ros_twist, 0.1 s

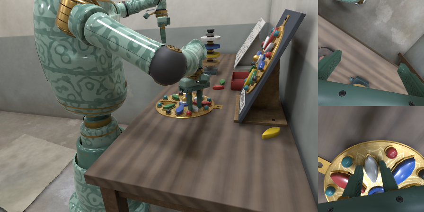R 429 -145 23, 0 -1 -100, -92 -40 0, 32. L 353 359 221, 1 0 -100, 0 100 0, 110. Base. Camera 281 -929 388, 1 91 -41, 100 -5 -8

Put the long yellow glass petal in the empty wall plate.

right_twist: {linear: {x: 0.000, y: -0.004, z: 0.068}, angular: {x: 0.00, y: 0.01, z: 0.04}}
right_gripper: {position: 0.038}
left_twist: {linear: {x: 0.000, y: 0.000, z: 0.000}, angular: {x: 0.00, y: 0.00, z: 0.00}}
left_gripper: {position: 0.110}
cmd_vel: {linear: {x: 0.000, y: 0.000}, angular: {z: 0.00}}
